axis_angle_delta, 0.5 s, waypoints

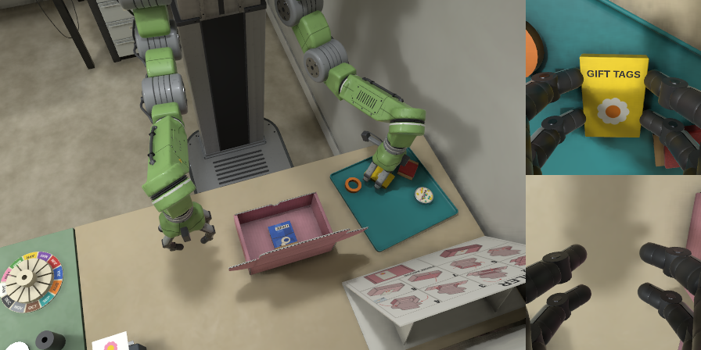R 557 -246 920, 0 0 -100, 1 100 0, 40, tips 19 -28 147, 18 28 147, -18 28 147, -18 -27 146. L 483 313 799, 0 0 -100, -55 84 0, 45, tips 18 30 146, 18 -31 146, -18 -30 146, -18 31 146. Base. Camera 925 -188 1826, -46 15 -88, 30 95 1

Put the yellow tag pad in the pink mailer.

right position: 0.0 0.0 0.0; gripper: 4.0; thumb: 0.0 0.0 0.0; index: 0.0 0.0 0.0; middle: 0.0 0.0 0.0; ring: 0.0 -0.1 0.0
left position: 1.4 -2.3 4.8; rotation: 0.00 -0.02 -1.00 3.5; gripper: 3.0; thumb: 0.0 -1.2 -0.3; index: 0.0 1.7 -0.4; middle: 0.0 1.6 -0.4; ring: 0.0 -1.6 -0.4
base: 0.0 0.0 0.0
